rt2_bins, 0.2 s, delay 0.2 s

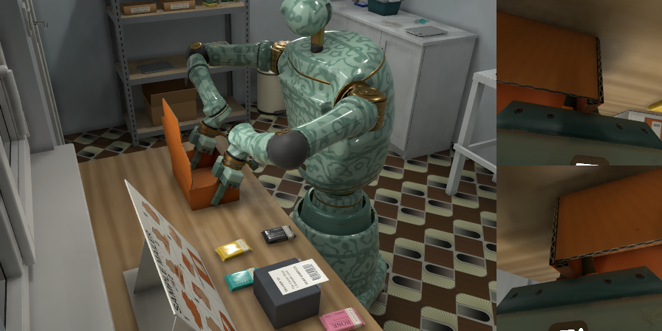R 503 -141 21, 48 0 -88, 2 100 1, 10. L 501 84 22, 47 -1 -88, 2 100 0, 9. Base. Camera 855 1195 827, -33 -79 -51, -92 39 -1

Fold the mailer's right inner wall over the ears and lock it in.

0 127 130 150 128 131 126 193 130 128 134 128 128 126 196 128 128 128
